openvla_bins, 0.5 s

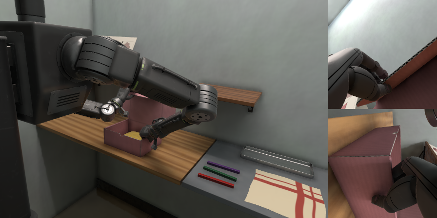R -78 157 1049, 12 55 83, -89 -30 33, 5, tips 13 29 104, 17 46 105, 4 46 105, -10 48 102, -24 40 92. L -161 -87 1134, 49 -9 87, -14 98 17, 0, tips 12 -33 104, 19 -44 105, 3 -45 104, -10 -44 102, -22 -44 91. Base. Camera 528, 7 -95 -29

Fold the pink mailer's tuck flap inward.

128 128 128 128 128 128 0 128 128 128 128 128 128 128 128 128 128 128 128 128 128 128 130 135 135 136 130 124 0 128 128 128 128 128 128 128 128 128 128 128 128 128 128 128 128 128 128
